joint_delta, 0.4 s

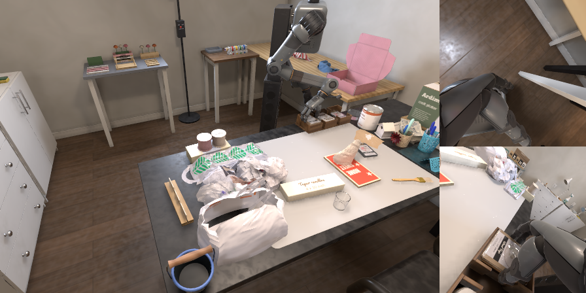R joints -42 -1 -24 116 -33 -110 146, 157 -269 819, -2 -1 -100, -75 -66 2, 75, tips 16 2 124, 28 94 125, 6 94 125, -14 42 56. L joints -41 15 -8 73 -92 22 -130, 212 236 655, 63 -66 -41, 11 -45 89, 96, tips 17 13 122, 29 -106 123, 6 -107 125, -18 -107 121. Torso joints 782. Base. Camera 46 -1686 1570, -26 76 -59, 95 31 -1

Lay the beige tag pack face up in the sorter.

R501500501497501503501485t501506501i500498501m500497500r500500500 Lm500500500 B500500500
